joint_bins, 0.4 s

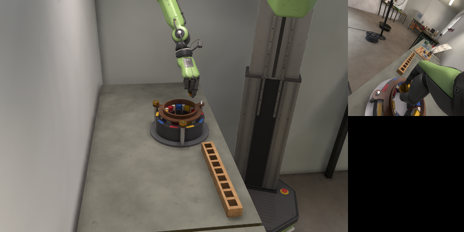R joints -57 91 119 -11 67, 316 -333 163, 0 0 -100, 87 49 0, 11, tips 15 29 124, 15 65 125, 6 45 62, -10 43 56. Torso joints 908. Base. Camera 1453 -149 725, -84 -19 -50, -23 97 2

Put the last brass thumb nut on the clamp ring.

115 115 144 126 92 0 128 128 128 128 128 128 128 128 128 128 128 128 127 128 128 128
